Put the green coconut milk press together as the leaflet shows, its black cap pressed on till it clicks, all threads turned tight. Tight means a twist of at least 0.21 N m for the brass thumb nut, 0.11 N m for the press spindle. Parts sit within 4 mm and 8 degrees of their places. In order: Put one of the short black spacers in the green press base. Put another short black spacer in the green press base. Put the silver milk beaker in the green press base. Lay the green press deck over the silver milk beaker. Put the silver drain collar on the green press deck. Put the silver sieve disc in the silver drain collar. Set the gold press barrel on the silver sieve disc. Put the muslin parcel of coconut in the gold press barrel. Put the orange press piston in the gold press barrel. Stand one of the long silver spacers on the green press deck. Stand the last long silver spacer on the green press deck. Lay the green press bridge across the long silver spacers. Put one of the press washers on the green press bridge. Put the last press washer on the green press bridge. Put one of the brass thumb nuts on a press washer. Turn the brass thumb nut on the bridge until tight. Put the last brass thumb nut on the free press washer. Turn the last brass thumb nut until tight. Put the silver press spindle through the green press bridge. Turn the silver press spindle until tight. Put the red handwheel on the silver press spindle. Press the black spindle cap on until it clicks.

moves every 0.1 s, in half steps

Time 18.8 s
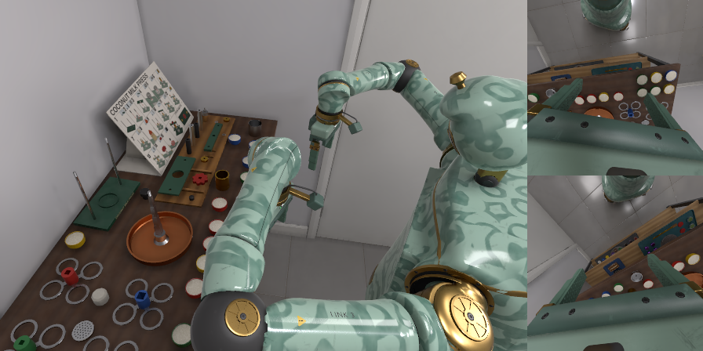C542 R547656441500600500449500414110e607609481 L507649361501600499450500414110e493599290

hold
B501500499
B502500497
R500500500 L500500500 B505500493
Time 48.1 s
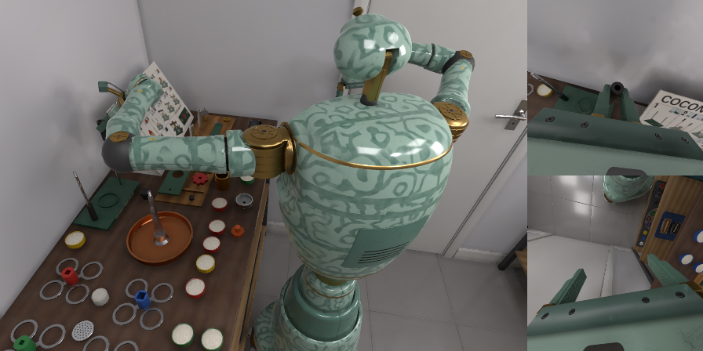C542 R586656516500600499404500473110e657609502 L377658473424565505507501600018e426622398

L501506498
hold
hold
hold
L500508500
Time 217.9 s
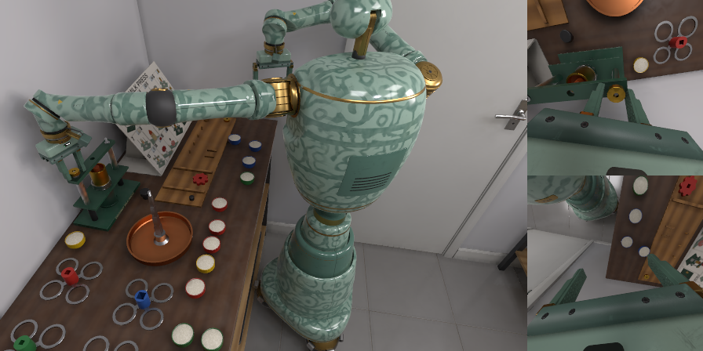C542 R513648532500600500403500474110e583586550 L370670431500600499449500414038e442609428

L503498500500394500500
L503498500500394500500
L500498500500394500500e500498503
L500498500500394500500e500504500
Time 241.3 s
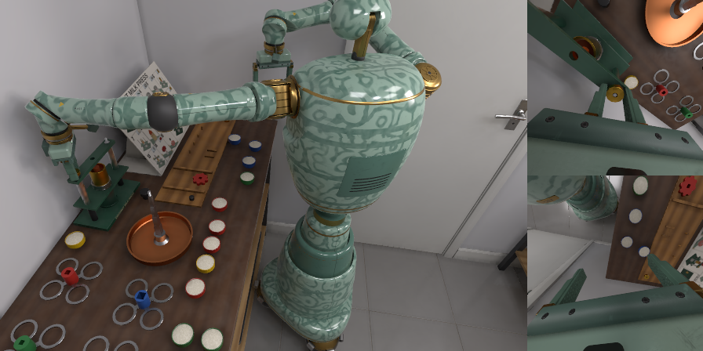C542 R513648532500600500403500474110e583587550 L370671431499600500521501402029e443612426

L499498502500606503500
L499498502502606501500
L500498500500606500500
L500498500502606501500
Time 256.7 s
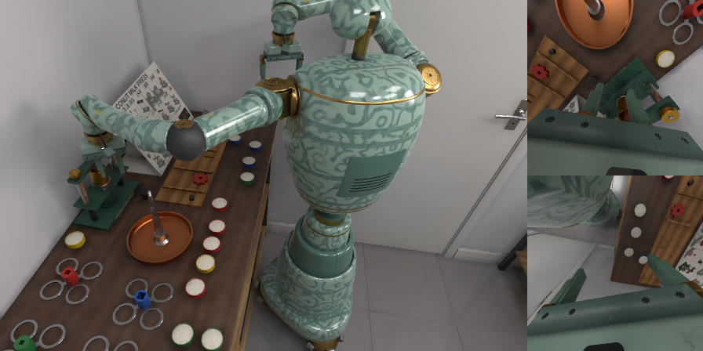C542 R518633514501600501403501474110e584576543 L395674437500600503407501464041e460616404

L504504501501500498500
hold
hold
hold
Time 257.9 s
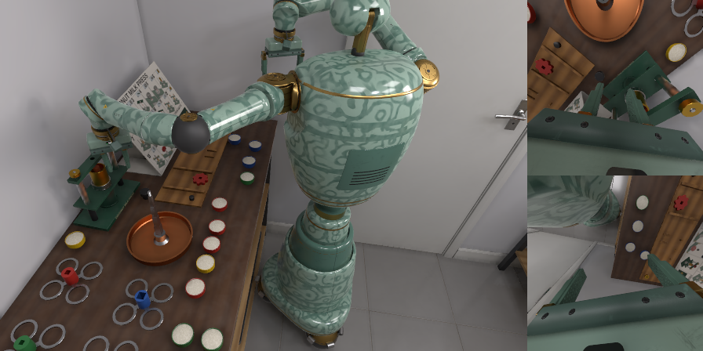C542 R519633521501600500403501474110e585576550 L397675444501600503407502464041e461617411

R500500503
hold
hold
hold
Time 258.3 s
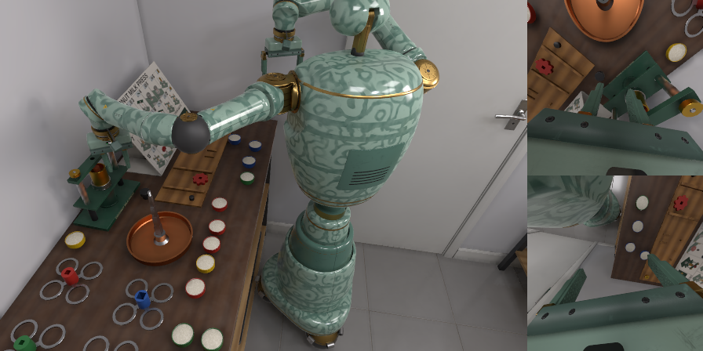C542 R519633521501600500403501474110e585576550 L397675444501600503407502464041e461617411

hold
hold
L503500502
L507502513500498500500
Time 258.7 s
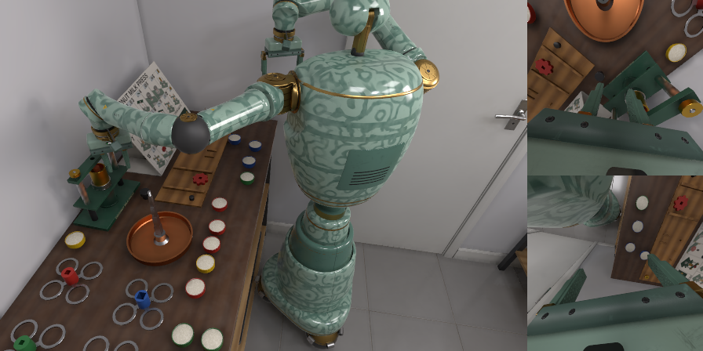C542 R519633521501600500403501474110e585576550 L397675444501600503407502464041e461617411

L515506529
L528512555500494500500
L539518578500492500500
L544522590498492499500e483496515
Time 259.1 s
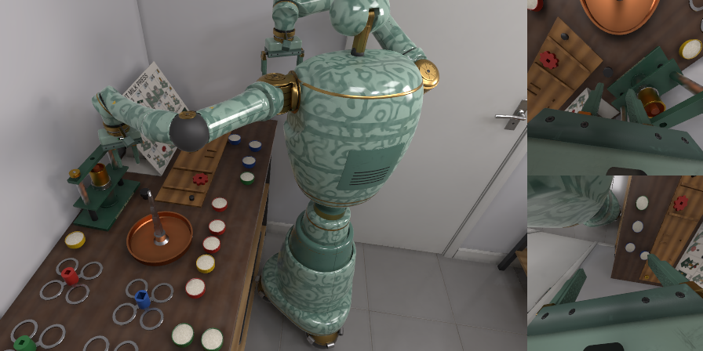C542 R519633521501600500403501474110e585576550 L401677453501600503408502461041e461615412

L548522595500492500500e480500520
L548524598500490500500e471500528
L550524599500490500500e466498534
L550522599500490500500e463498542
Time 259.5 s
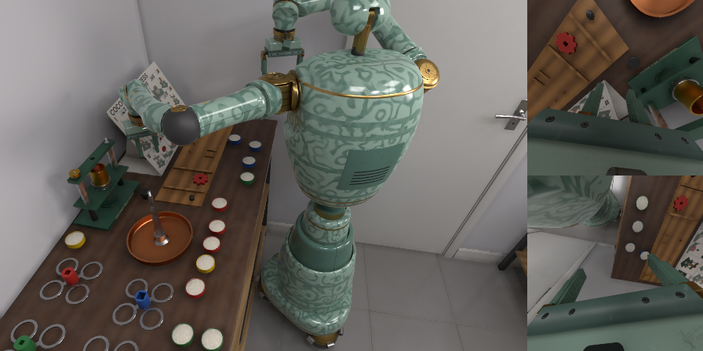C542 R519633521501600500403501474110e585576550 L412683476500600502411501454041e455615417

L550522596500490500500e461502548
L548522598501490498500e458510554
L548522598501492498500
L548524598500492500500
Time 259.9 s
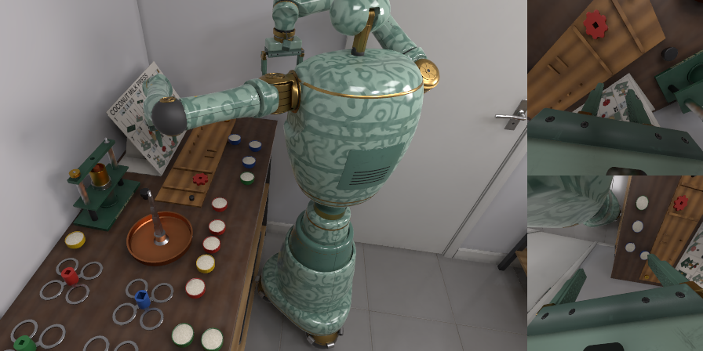C542 R519633521501600500403501474110e585576550 L423688496500600501415501448041e446616429

L548524598500490500500
L550524596498490499500
L550522596500490500500
L548522598500490500500
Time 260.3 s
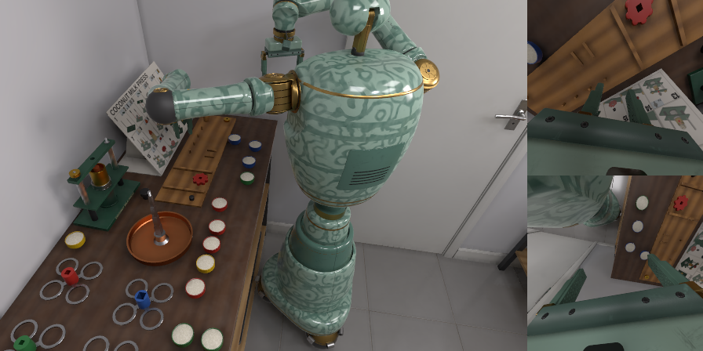C542 R519633521501600500403501474110e585576550 L432693515500600500418500443041e437620447

L548522598500490500503
L548522598500490500500
L548522598500492500500
L550524596501492498500
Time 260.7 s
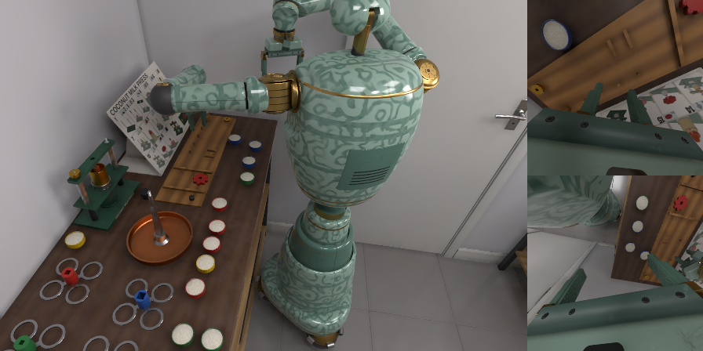C542 R519633521501600500403501474110e585576550 L443699538500600499423500436044e434627469

L550524596500490500500
L548522598502490501500e516520603
L548522598502490501500
L548522598502490501500
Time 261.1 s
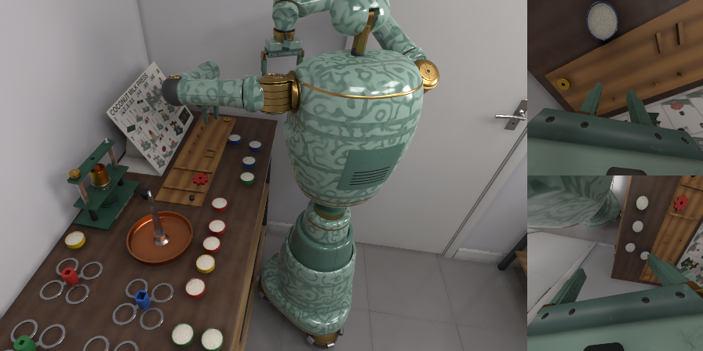C542 R519633521501600500403501474110e585576550 L454704559500600499428499431044e438632491

L547522597500492500500
L545522593500492500500
L541520585502492501500
L531514564502494501500
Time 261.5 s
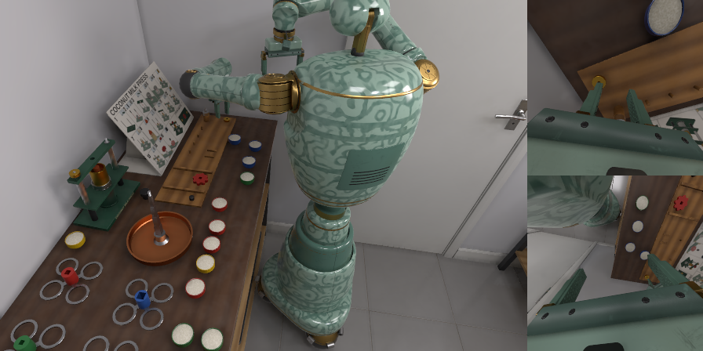C542 R519633521501600500403501474110e585576550 L462709577500600498432499427044e448637512

L519508540503496500500
L508504519
hold
L500500500500500500500
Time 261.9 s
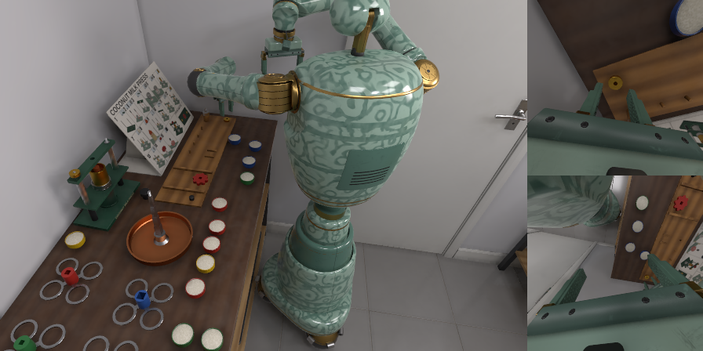C542 R519633521501600500403501474110e585576550 L466711585500600499434500425044e452638517

hold
hold
L498498499
hold
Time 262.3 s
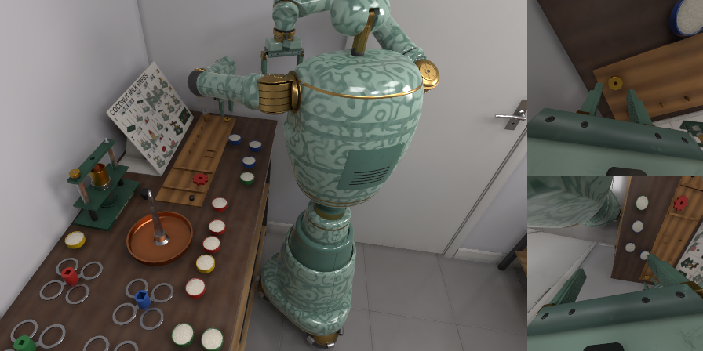C542 R519633521501600500403501474110e585576550 L466711585501600499434499425044e452638517

hold
hold
L498498499
hold
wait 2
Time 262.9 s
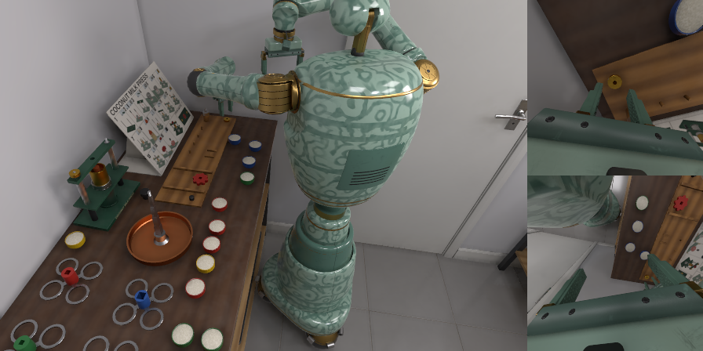C542 R519633521501600500403501474110e585576550 L466711585501600499434499425044e452638516

L501508498
L502516497
L501528496
L500536497
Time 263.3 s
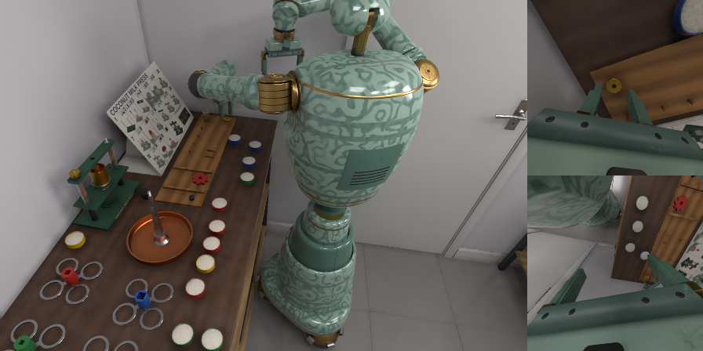C542 R519633521501600500403501474110e585576550 L466714584500600499434499425044e452640516

L500536497
L501530498
L501516498
L500508500
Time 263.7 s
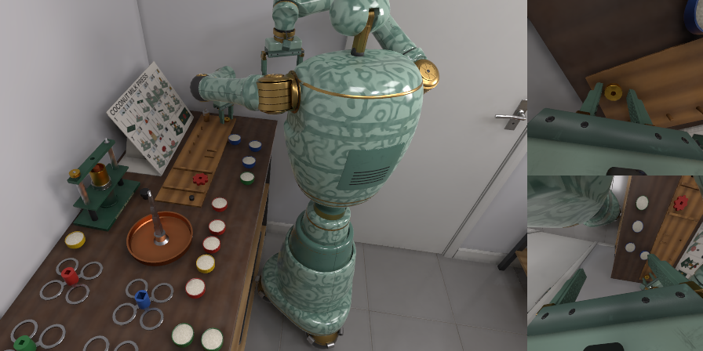C542 R519633521501600500403501474110e585576550 L466720584501600499434499425044e454643517

hold
hold
hold
L501498498500500500460
L501498498500500500460
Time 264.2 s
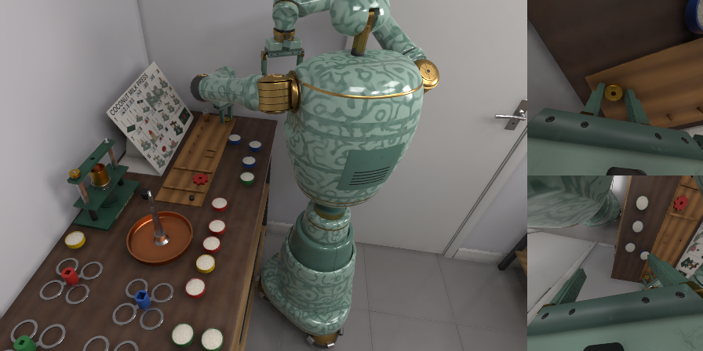C542 R519633521501600500403501474110e585576550 L466721584501600499434499425030e454643517

L500498500500500500463
hold
hold
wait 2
L499490494
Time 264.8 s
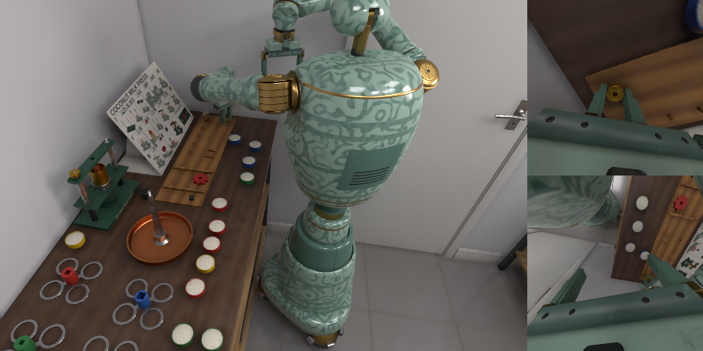C542 R519633521501600500403501474110e585576550 L466721584501600499434499425029e454643517

L494478488
L483464477500496500500
L470454464500492500500
L458446447500488500500
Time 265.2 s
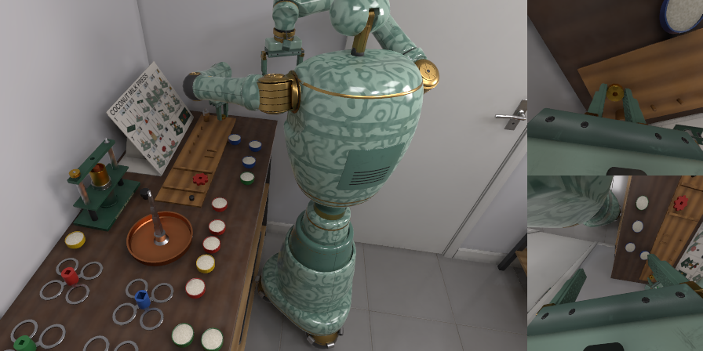C542 R519633521501600500403501474110e585576550 L461713578500600499437500422029e449639512

L449442435500486500500
L443442426498486499500
L439444422498486499500
L437448421498484499500
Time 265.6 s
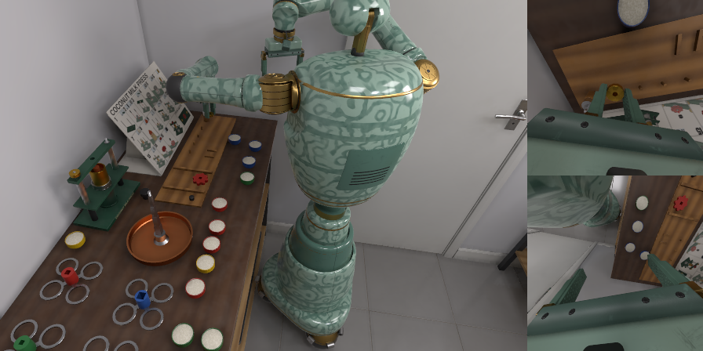C542 R519633521501600500403501474110e585576550 L450702565500600500444500417029e439632495

L437448421498484499500
L437448418497484500500
L438448420497484500500
L437448421500484500500
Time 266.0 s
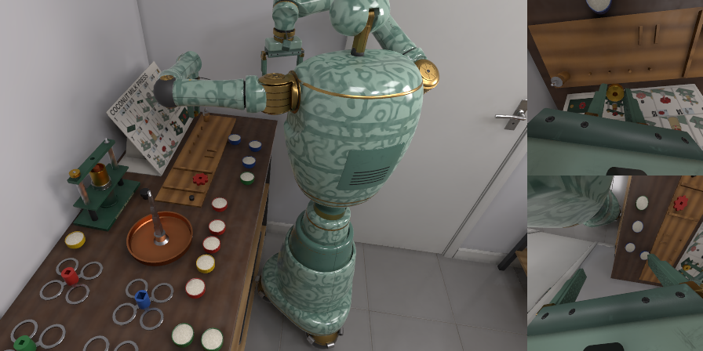C542 R519633521501600500403501474110e585576550 L437691548501600499454499411029e435626477

L437448421500484500500
L435448420498484499500
L437448421498484499500
L437448421500484500500
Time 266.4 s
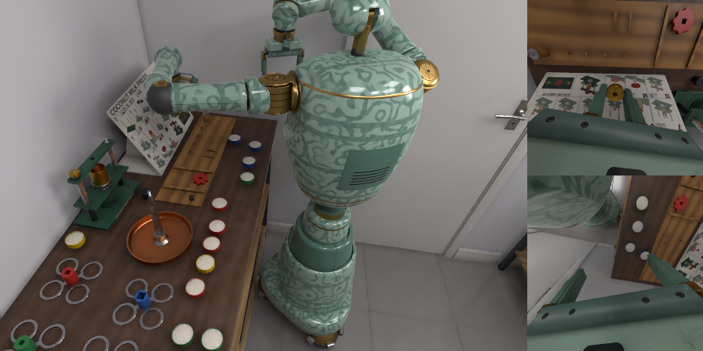C542 R519633521501600500403501474110e585576550 L423680532501600500465500406029e435622461

L437450421499484502500
L437448421497484500500
L437448421498484499500
L437450421500484500500
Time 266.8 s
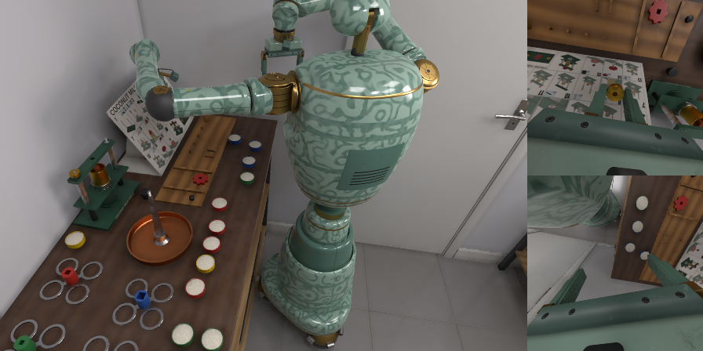C542 R519633521501600500403501474110e585576550 L410669515501600499476500403029e437620449

L439448422500484500500
L439448422499484502500e506502476
L437450424499484502500
L436456423499484502500
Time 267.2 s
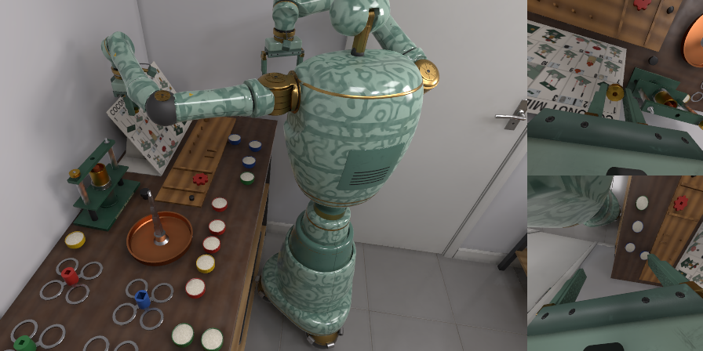C542 R519633521501600500403501474110e585576550 L395657497501600500489500401029e439619443

L437466421497484500500
L437482421497484500500
L439500425499486502500
L446516433499486502500
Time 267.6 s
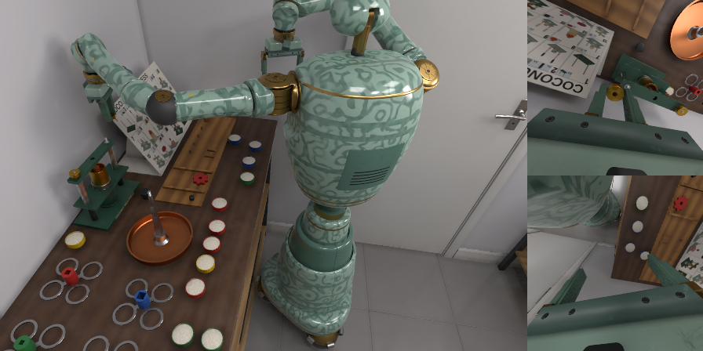C542 R519633521501600500403501474110e585576550 L382655480502600500500500400029e439619442

L454524445499488502500
L468524460499492502500
L480518477499496502500
L490508490
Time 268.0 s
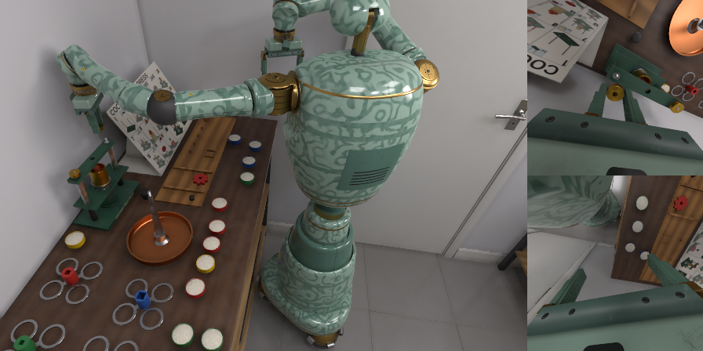C542 R519633521501600500403501474110e585576550 L376659473501600499506499400029e439619443

hold
hold
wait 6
L503500500
hold
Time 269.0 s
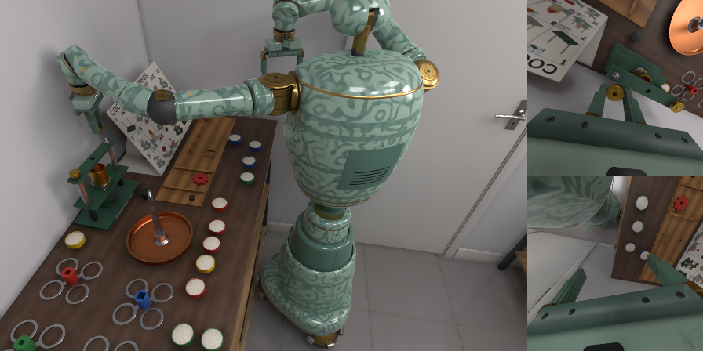C542 R519633521501600500403501474110e585576550 L375660473501600499506499400029e439619443

hold
hold
L504502501
L508508499502498501500
L511514499e506510482
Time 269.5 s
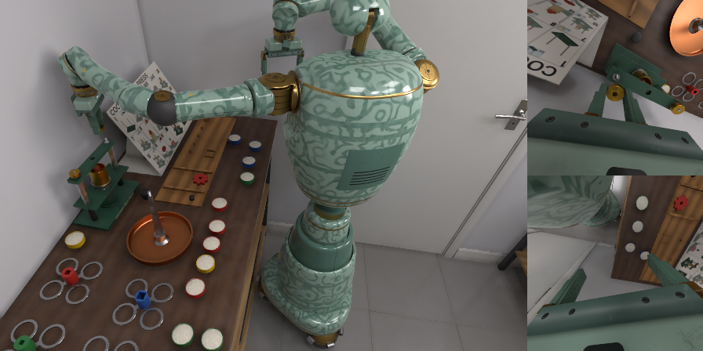C542 R519633521501600500403501474110e585576550 L376661473501600499506499400029e440619442

L513516500
L512518501501500498500
L510520500
L507518500
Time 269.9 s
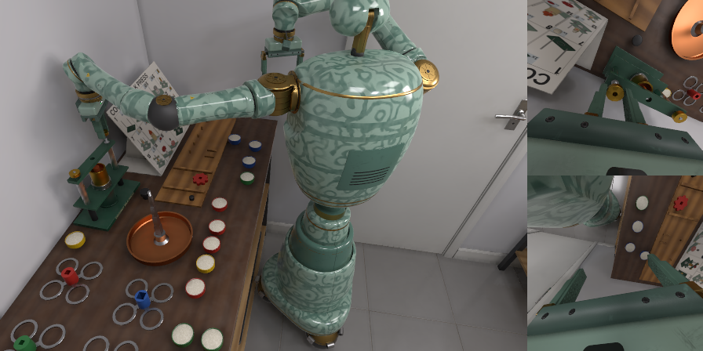C542 R519633521501600500403501474110e585577550 L378664473501600500507500400029e441621439

L503514500
L501510498
L501508498
L503508500
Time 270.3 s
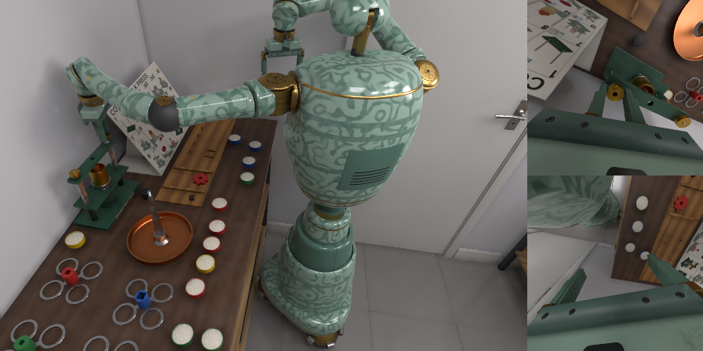C542 R519633521501600500403501474110e585577550 L379668473501600500507500400029e441621438

L503504500
hold
hold
L502504501
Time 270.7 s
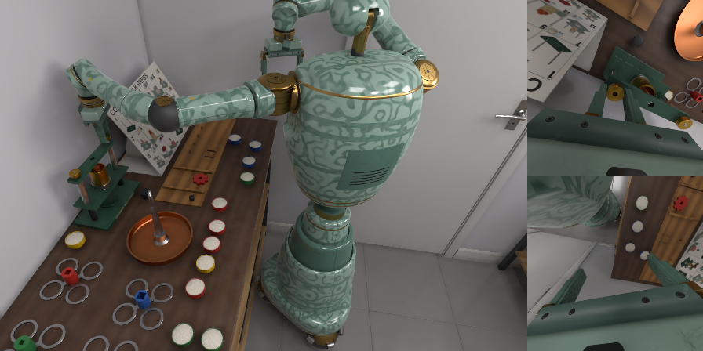C542 R519633521501600500403501474110e585577550 L379669473501600500507500400029e441621438

L502506501
L503508500
L503508500500506500500
L503506500500542500500
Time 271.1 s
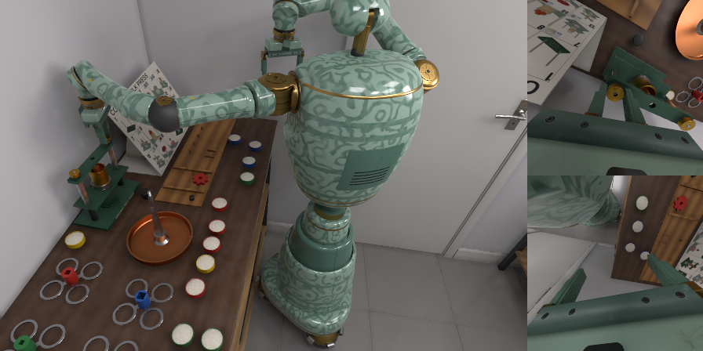C542 R519633521501600500403501474110e585576550 L378670473501600500502500400029e441621438

L503506500500582500500
Re502500501 L503506500500600500500e499512502
L503506500498604499500
L503506500498606499500
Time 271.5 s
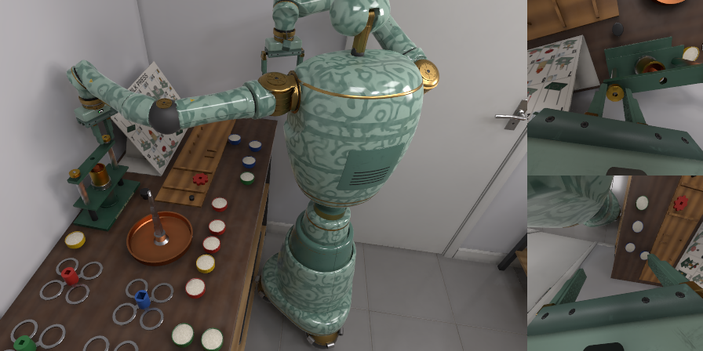C542 R519633521501600500403501474110e585577550 L378670473501600500436500424029e441623438

L503504500501606498500
L503504500501604498500
Re502500501 L503504500500604500500e500512503
L503504500500604500500
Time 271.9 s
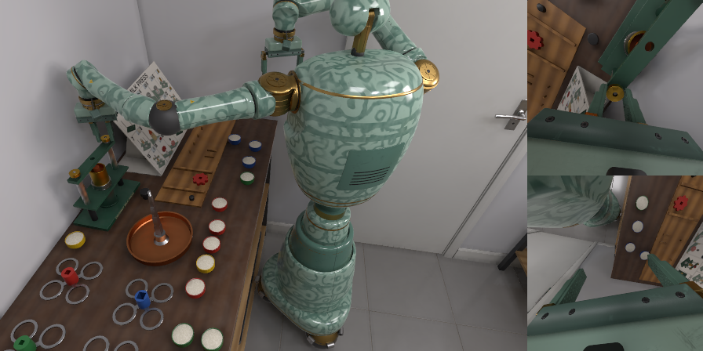C542 R519633521501600500403501474110e585577550 L379670473501600499401501489029e441624438

L504504501500606500500
L504504501500606500500
L504504501501606498500e499510504
L504504501500604497500
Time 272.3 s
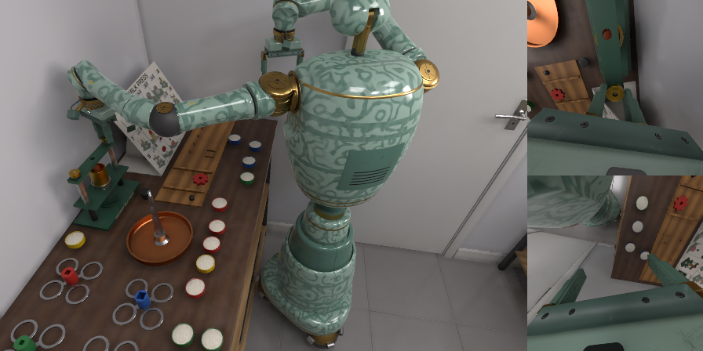C542 R519633521501600500403501474110e585577550 L379670473501600499421501561029e441625438

L504504501500598500500
L503504500500564500500
hold
hold
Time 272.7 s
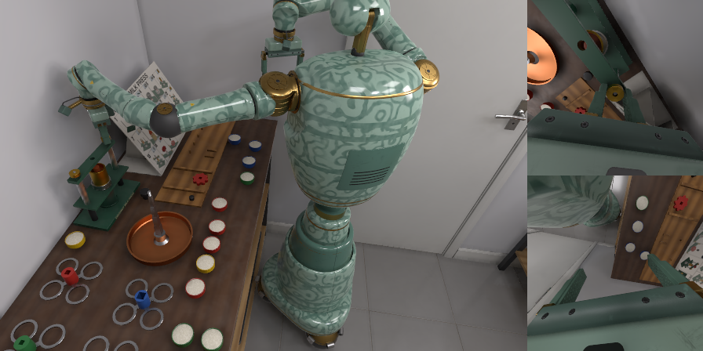C542 R519633521501600500403501474110e585577550 L379670473500600499448501586029e441626439

hold
L504504501498500499510
L504504501498500499508
hold
hold
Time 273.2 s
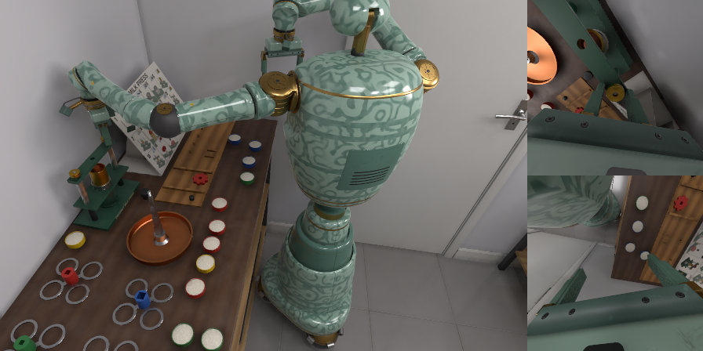C542 R519633521501600500403501474110e585577550 L379671473501600498448502586037e441626439

L501498498501478498500
L500498500500436500500e500502503
L500498500500406500500
L500498500500394500500
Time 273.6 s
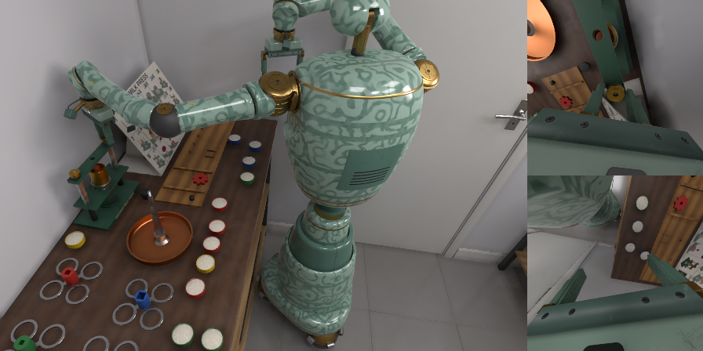C542 R519633521501600500403501474110e585576550 L379671473501600499419502559037e441626439

L501498498500392500500
L500498500500394500500
L500498500500394500500e501494498
L500498500500394500500
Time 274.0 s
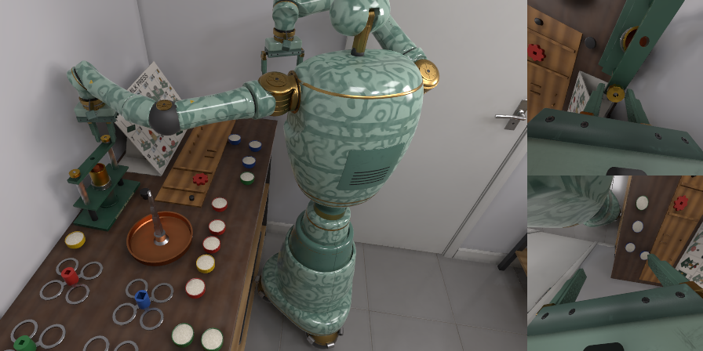C542 R519633521501600500403501474110e585577550 L379670473501600500401501484037e441624438

L501498498500394500500
L501498498500394500500e500494497
L503498500500394500500
L502498501500394500500
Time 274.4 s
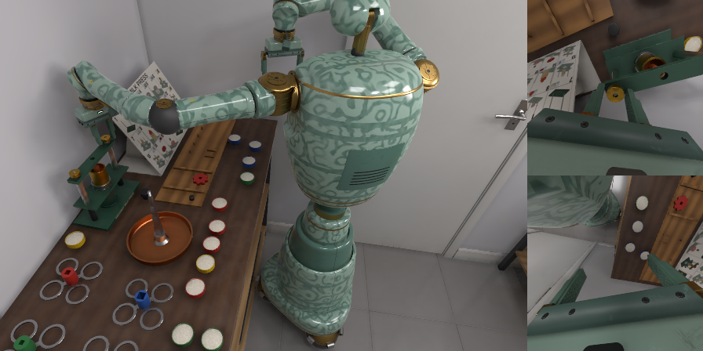C542 R519633521501600500403501474110e585576550 L379670473501600500441501419037e441622438

L500500500500394500500e497496500
L500498500500394500500
L500498500500394500500
L501498498500392500500
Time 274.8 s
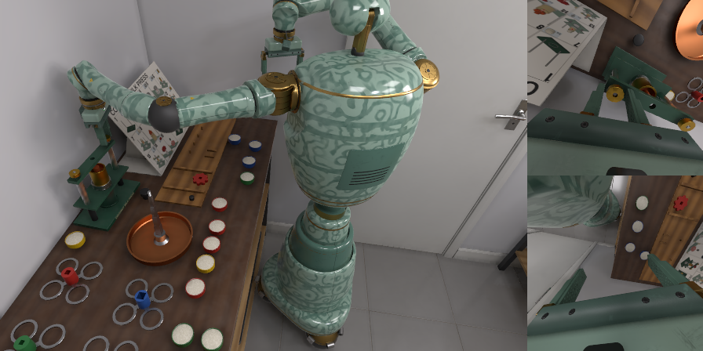C542 R519633521501600500403501474110e585576550 L379670473500600500516500401037e441621437

L502498501500392500500e500494500
L500498500500394500500
L500498500500394500500
L501500498500394500500
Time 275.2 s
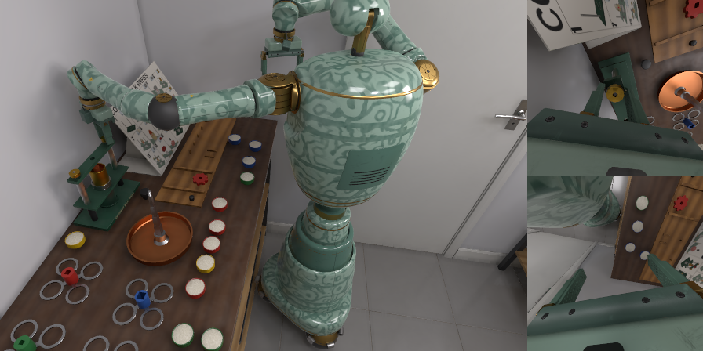C542 R519633521501600500403501474110e585577550 L379670473500600500581499442037e441619437

L501498498500418500500e501498498
L500498500502458501500
hold
hold
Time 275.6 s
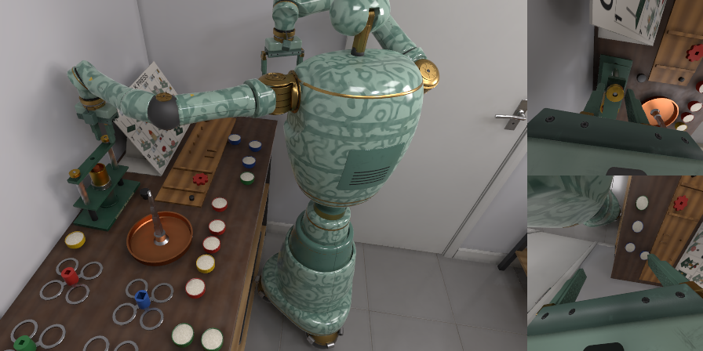C542 R519633521501600500403501474110e585576550 L378670473500600500597500476037e441618437

hold
L503498500500544500480
L503498500500588500500
L501500498500606500500
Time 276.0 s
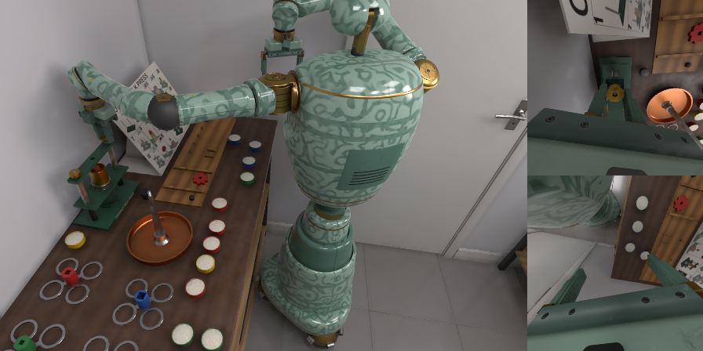C542 R519633521501600500403501474110e585576550 L379670473500600500590500456029e442619437

L503500500500608500500e500514500
L503500500500608500500
L502500501500608500500
L503500500500606500500
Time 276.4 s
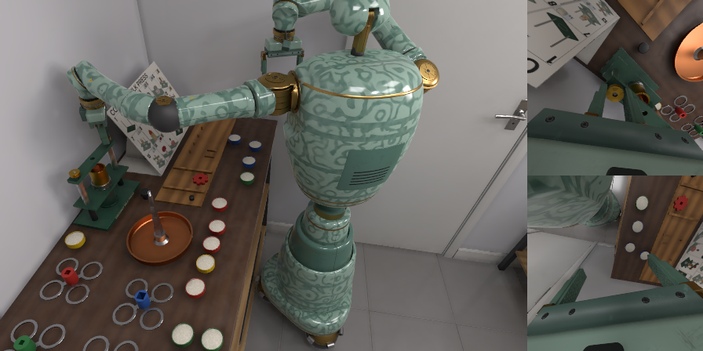C542 R519633521501600500403501474110e585576550 L379670473501600500523500403029e441621437

L503500500502606501500
L503500500502608501500e498512499
L503500500500608500500
L502500501500606500500
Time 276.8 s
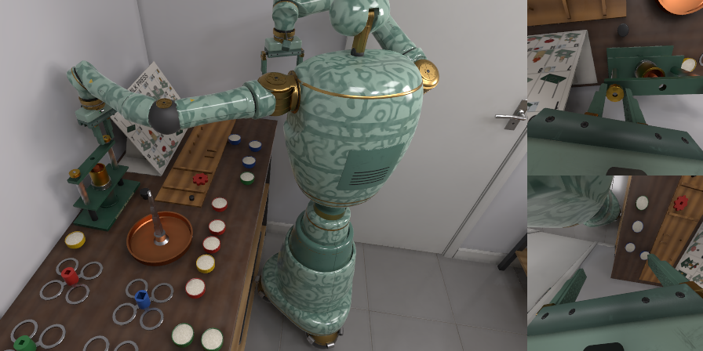C542 R519633521501600500403501474110e585577550 L379670473501600500447501415029e441622438

L502498501501606498500
Re502500501 L503498500500608500500e499512504
L503498500500608500500
L503498500501606498500
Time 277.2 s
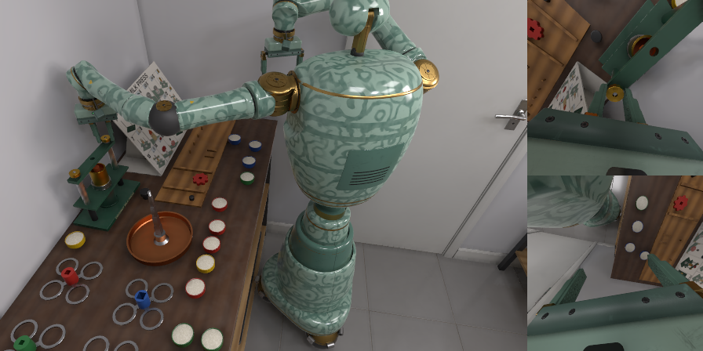C542 R519633521501600500403501474110e585577550 L379670473501600500402501478029e441624438

L503498500500606500500
L503498500500608500500e500510503
L503498500501608498500
L503498500503606500500
